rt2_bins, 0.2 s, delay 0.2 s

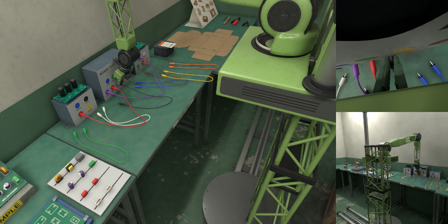R 865 -96 47, 49 0 -87, 0 -100 0, 11. Base. Camera 38 739 790, 39 -65 -65, -88 -47 -5

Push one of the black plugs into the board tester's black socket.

0 128 128 128 128 128 128 190 128 128 128
